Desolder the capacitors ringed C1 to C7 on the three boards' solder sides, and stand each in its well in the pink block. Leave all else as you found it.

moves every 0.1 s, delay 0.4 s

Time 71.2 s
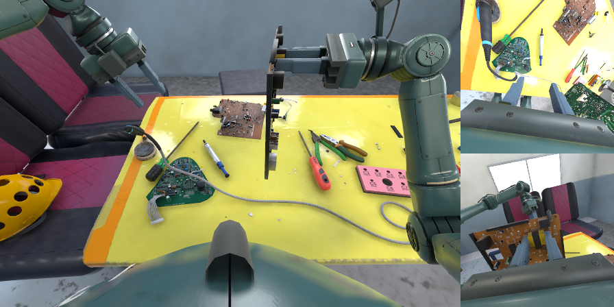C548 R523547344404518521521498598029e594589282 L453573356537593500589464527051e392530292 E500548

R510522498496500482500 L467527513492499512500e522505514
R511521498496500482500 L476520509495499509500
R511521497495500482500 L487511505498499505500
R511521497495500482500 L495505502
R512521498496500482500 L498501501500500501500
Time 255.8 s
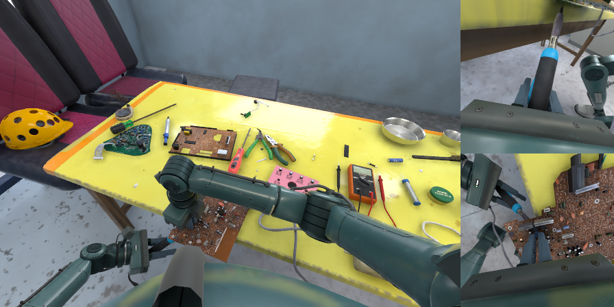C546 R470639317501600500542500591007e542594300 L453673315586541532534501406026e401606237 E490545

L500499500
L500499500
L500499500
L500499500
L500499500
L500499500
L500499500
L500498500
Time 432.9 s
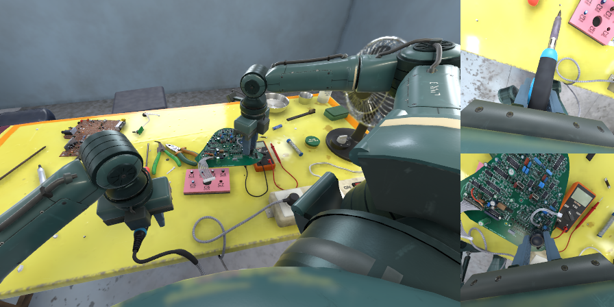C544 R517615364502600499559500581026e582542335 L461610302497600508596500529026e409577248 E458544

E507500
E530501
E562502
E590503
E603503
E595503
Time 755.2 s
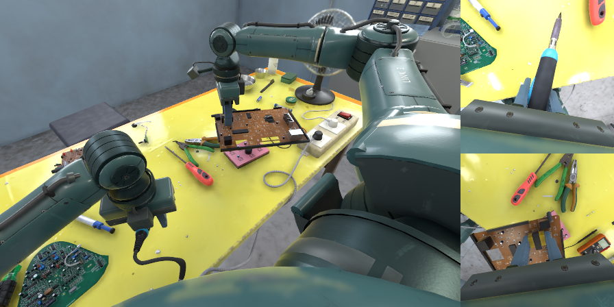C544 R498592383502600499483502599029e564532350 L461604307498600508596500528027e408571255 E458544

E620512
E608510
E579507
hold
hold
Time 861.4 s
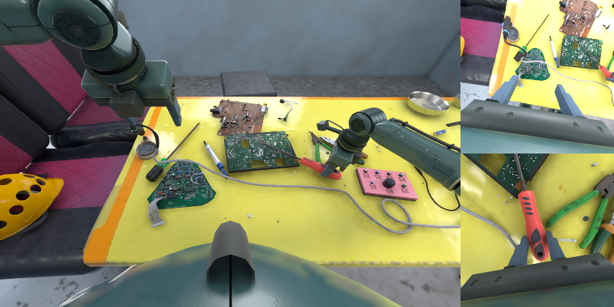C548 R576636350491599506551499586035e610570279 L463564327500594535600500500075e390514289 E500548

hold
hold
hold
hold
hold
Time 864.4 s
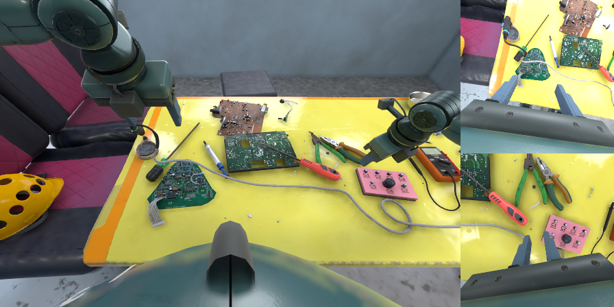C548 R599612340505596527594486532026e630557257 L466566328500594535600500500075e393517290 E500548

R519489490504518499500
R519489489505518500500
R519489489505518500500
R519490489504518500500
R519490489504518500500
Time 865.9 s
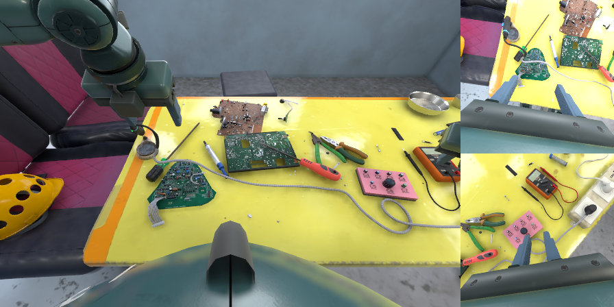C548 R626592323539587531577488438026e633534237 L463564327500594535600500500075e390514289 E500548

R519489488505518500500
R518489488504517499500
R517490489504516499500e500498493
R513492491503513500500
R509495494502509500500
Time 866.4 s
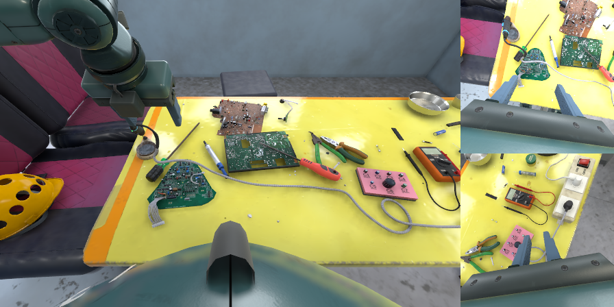C548 R637586315549584523549495413026e633528232 L463564327500594535600500500075e390514289 E500548

R505497497501505500500
R502499499
hold
hold
B500500502
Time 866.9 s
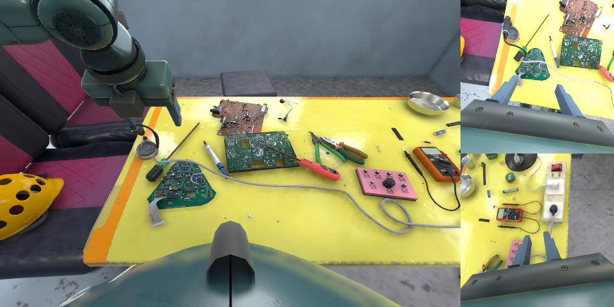C548 R647584310555582515526500403026e635529230 L466566328500594535600500500075e393517290 E500548

B498501509
B495503521
B491505536
B488506548
B485507558
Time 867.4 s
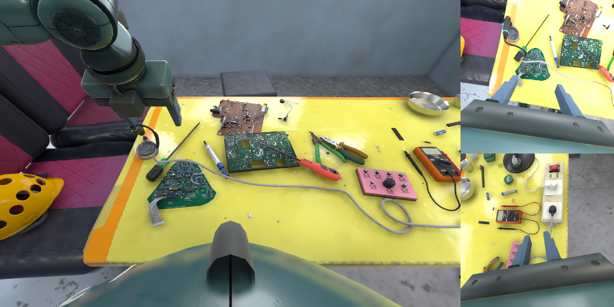C548 R647583310555582515525500403026e635529230 L466566328500594535600500500075e393517290 E500548

B484508566
B482509572
B482510575
B481509575
B482509573
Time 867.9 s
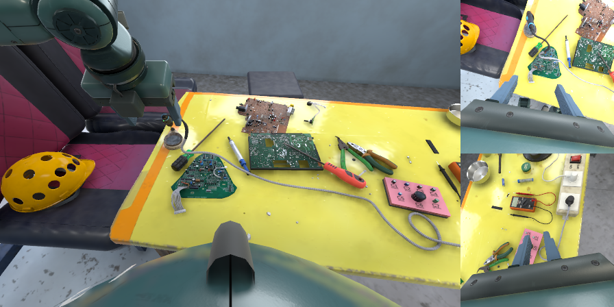C548 R643585317554582518531500405026e634530239 L461567325498594535600500505075e388518279 E500548

B484508567
B486507558
B488506548
B491505537
B494503525
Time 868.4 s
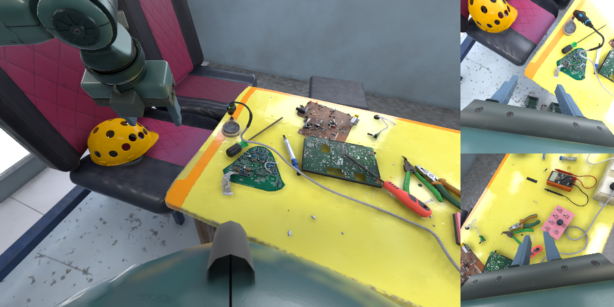C548 R643583312555582516528500404026e632529231 L461565325499594535600500502075e389516285 E500548

B498501511
B501500508
B503499517
B504498532
B506498545
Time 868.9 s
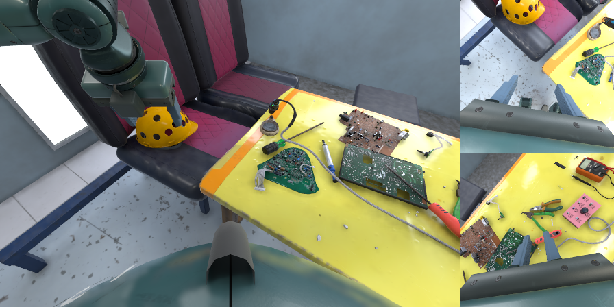C548 R644580315555582515527500404026e633526234 L462563330500594535600500501075e390514291 E500548

B507498556
B508497564
B509497571
B510497573
B510496574
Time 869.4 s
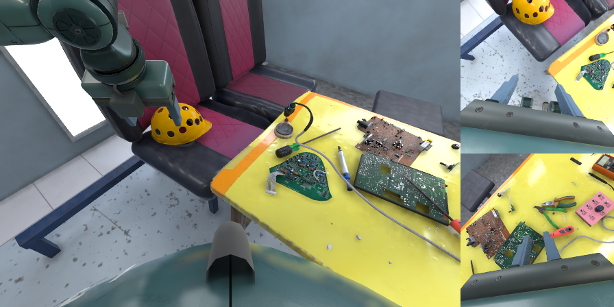C547 R646582318554582516528500404026e636527237 L464564330499594535600500503075e392515290 E500548

B510496572
B509497567
B508498559
B507498550
B505498538
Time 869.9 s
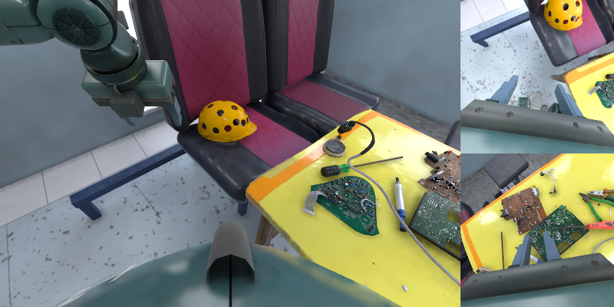C548 R642582319554582518531500405026e635528242 L460564326498594535600500506075e388515280 E500548

B503498525
hold
hold
hold
hold
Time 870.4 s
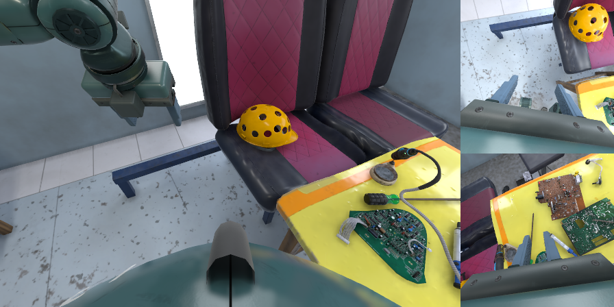C549 R643584314555582516528500404026e632530234 L461567327499594535600500502075e389518286 E500548

hold
E499500
E486500
E459498
E426495
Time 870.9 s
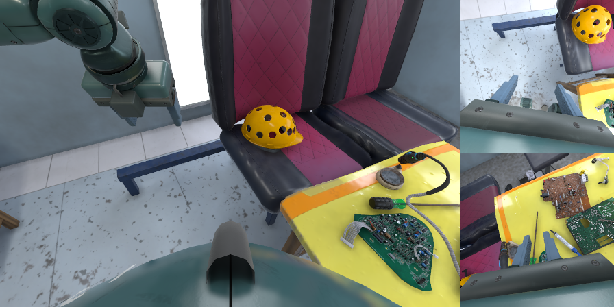C549 R644584311555582515526500403026e632530230 L463567328500594535600500500075e390518289 E500548

E394493
E371492
E359491
E359491
E374492
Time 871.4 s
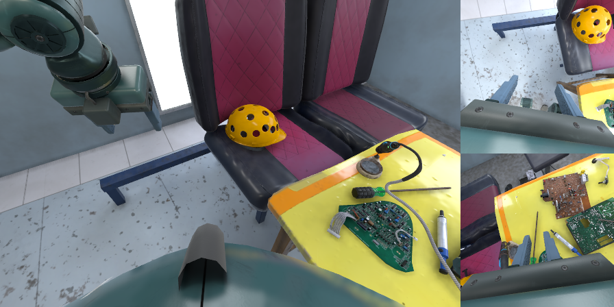C548 R639587327553582520535500406026e635533246 L457570327497594535600500510075e388521281 E489547

E400493
E435496
hold
hold
hold
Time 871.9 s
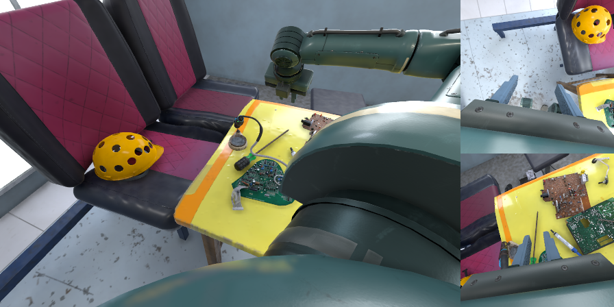C546 R547586390528582550587500451026e596532325 L407568273475594524570500571075e383519194 E451545

hold
hold
hold
R507503502
R515506505500501499500
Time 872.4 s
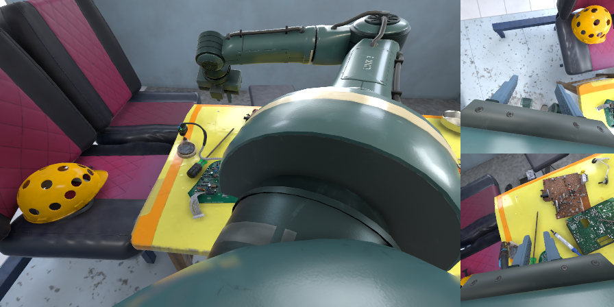C544 R498585398513582555597500477026e563531349 L397568247469594517547500588075e396519164 E438544

R527510510501502498500
R537514514501502497500
R544516516501503496500
R548518517502503496500
R548518516502503497500
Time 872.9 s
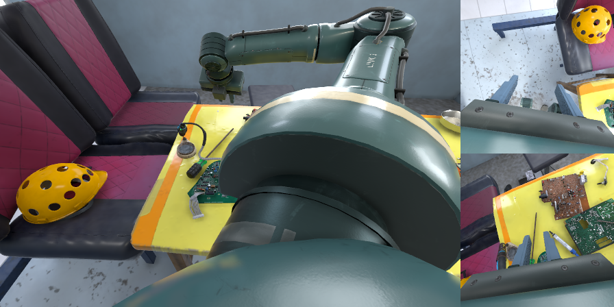C544 R502587400514582555597499476026e566527347 L397568246469594516547500588075e396519164 E438544

R548518516501503497500
R548518517501503496500
R548519517502503496500
R548518517502503496500
R548518517501503496500
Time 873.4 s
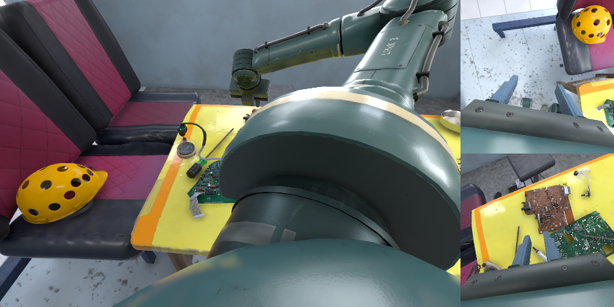C544 R524595408521580557596494472026e570519341 L397568246469594516547500588075e396519164 E438544

R547518516501503496500
R547518516502502497500
R547518516502502497500
R548518517501503496500
R547518517501503496500
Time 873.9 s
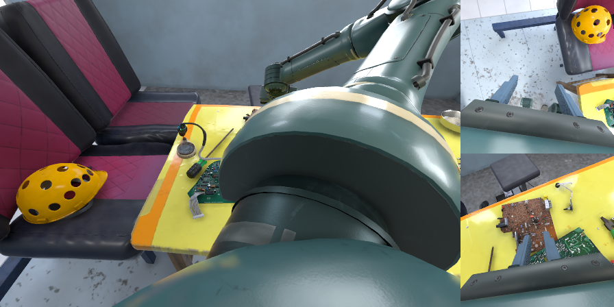C544 R553606417531576557593488466026e571517340 L397568246469594517547500588075e396519164 E438544

R548518516502503496500
R545517515502503497500
R540515514501503497500
R530511511501502497500
R520507507
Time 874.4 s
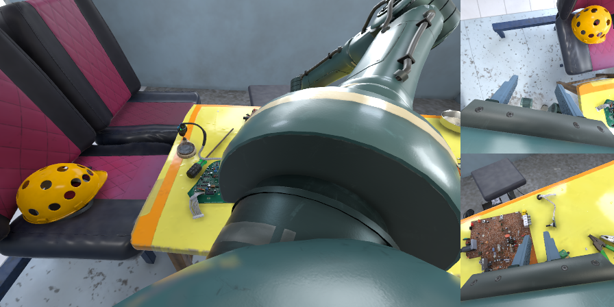C544 R577615425538573557591483462026e569522343 L397568246469594517547500588075e396519164 E438544

R509504503
hold
hold
hold
hold
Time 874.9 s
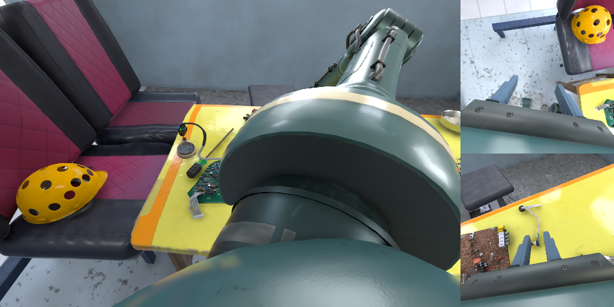C544 R596622432544569557588479458026e565530348 L397568246469594517547500588075e396519164 E438544

hold
hold
hold
hold
R500503500500500500493
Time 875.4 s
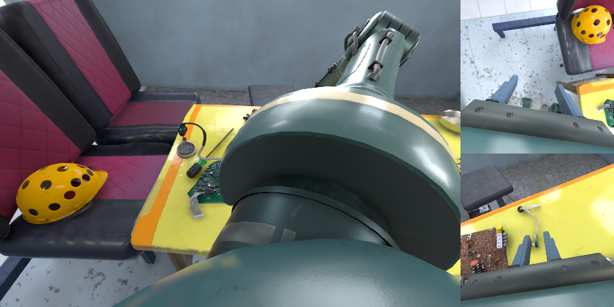C544 R596622432544569557588479458026e565531348 L397568246469594516547500588075e396519164 E438544

R500507500
R500514500
R501518500500501499500
R500521499
R501520499500500499500
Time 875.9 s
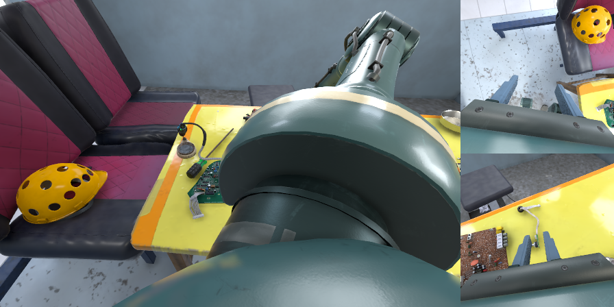C544 R596623432544569557588479458021e565531348 L397568246469594516547500588075e396519164 E438544

R501515500
R500510500
R500505500
hold
hold
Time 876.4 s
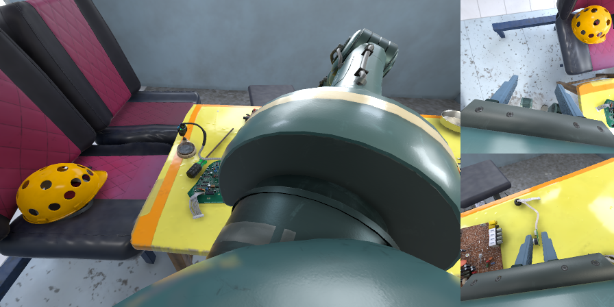C544 R596633432545569557588478458019e561540351 L397568246469594516547500588075e396518164 E438544

hold
hold
hold
hold
hold
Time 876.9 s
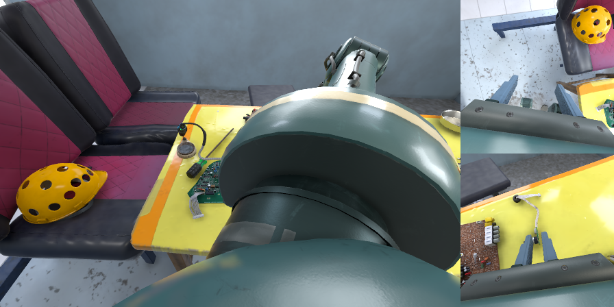C544 R596635432545569557588478458019e560541352 L397568246469594516547500588075e396519164 E438544

hold
R500501500
R500503500499500500500
R499507500499500501500
R499508500499500501500
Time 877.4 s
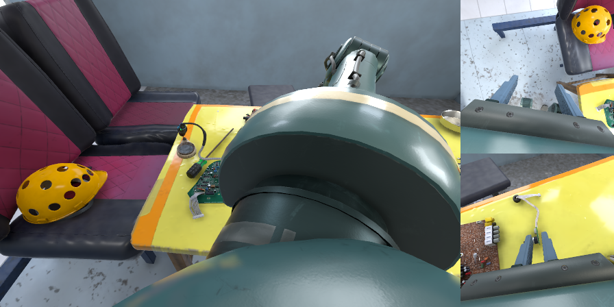C544 R596635432545569557588478458019e560541352 L397568246469594516547500588075e396519164 E438544

R499507499499500501500
R500504500
R500503500
hold
hold
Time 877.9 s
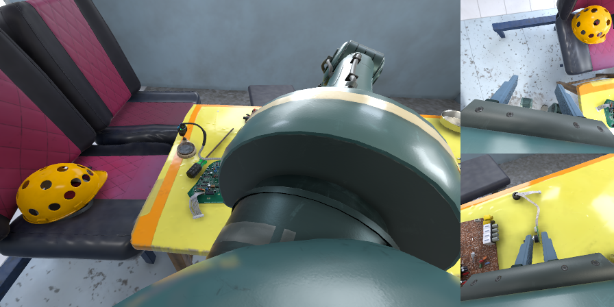C544 R596637432544570556588478458019e559543352 L397568246469594516547500588075e396519164 E438544

hold
hold
hold
R501499500
hold
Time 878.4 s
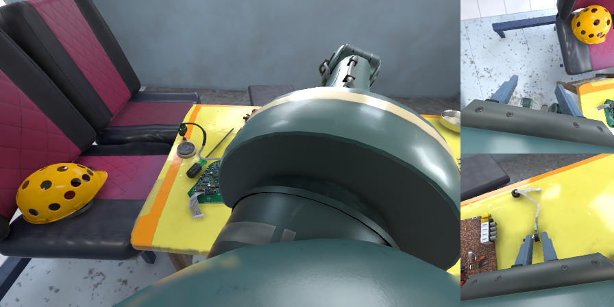C544 R596638432544570556588479458019e559544352 L397568246469594516547500588075e396519164 E438544

hold
hold
R500501500
R500502500
R500503500
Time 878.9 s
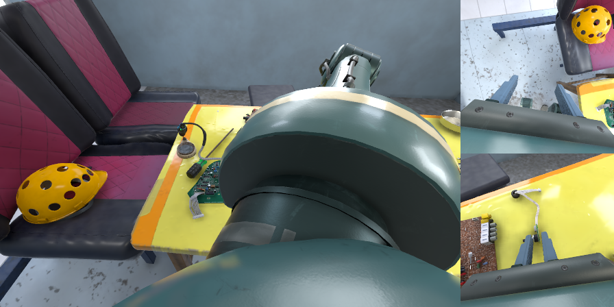C544 R597638432544570556588479458019e559544352 L397568246469594516547500588075e396519164 E438544

R500503500
R500503500
R500503500
R499504500
R499504500
